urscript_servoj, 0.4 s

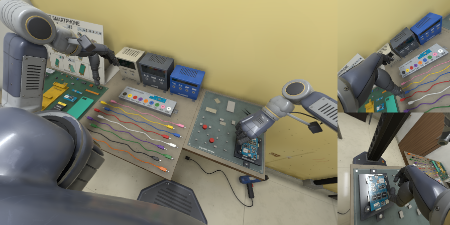R joints 43 85 -100 79 123 -90 -108, 414 -175 52, -1 1 -100, -78 63 1, 8, tips 17 31 106, 18 64 108, 6 43 74, -10 40 66, -21 39 59. L joints 85 69 -45 113 74 -103 12, 390 392 236, 0 0 -100, -100 0 0, 96, tips 15 12 123, 21 -106 124, 4 -106 125, -13 -107 122, -28 -104 102. Torso joints 520. Base. Camera 99 27 567, 52 21 -83, 37 -93 0
servoj([0.7485, 1.4786, -1.7477, 1.3704, 2.1478, -1.5710, -1.8873]) # right
rq_move(235) # right
set_thumb([0.017, 0.031, 0.106]) # right
set_index([0.018, 0.064, 0.108]) # right
set_middle([0.006, 0.043, 0.074]) # right
set_ring([-0.010, 0.040, 0.066]) # right
set_little([-0.021, 0.039, 0.059]) # right
servoj([1.4765, 1.2051, -0.7841, 1.9788, 1.2860, -1.7898, 0.2059]) # left
rq_move(0) # left
set_thumb([0.015, 0.012, 0.123]) # left
set_index([0.021, -0.106, 0.124]) # left
set_middle([0.004, -0.106, 0.125]) # left
set_ring([-0.013, -0.107, 0.122]) # left
set_little([-0.028, -0.104, 0.102]) # left
set_torso([0.520])
set_base([0.000, 0.000, 0.0000])

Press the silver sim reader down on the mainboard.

servoj([0.8943, 1.4898, -1.7514, 1.5039, 2.1597, -1.2242, -1.4262]) # right
rq_move(234) # right
set_thumb([0.017, 0.030, 0.106]) # right
servoj([1.4747, 1.2085, -0.7821, 1.9767, 1.2879, -1.7912, 0.2072]) # left
set_torso([0.519])
set_base([0.000, 0.000, -0.0001])
